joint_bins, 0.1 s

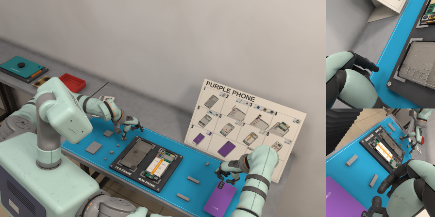R joints 59 75 -28 80 159 -120 -35, 508 -359 119, 0 0 -100, -13 99 0, 1, tips 15 29 91, 15 50 92, 6 36 62. L joints 69 53 -54 121 73 -95 89, 514 97 40, 1 -1 -100, -95 30 -1, 60, tips 12 10 103, 13 -88 104, 5 -37 62. Torso joints 170. Base. Camera -192 -598 1053, 60 46 -66, 63 -77 4

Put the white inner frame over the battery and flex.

128 128 128 128 128 128 128 4 128 128 128 128 128 128 128 128 128 120 142 136 122 138 151 88 190 128 128 128 128 128 128 128 128 128 128 128 128 128
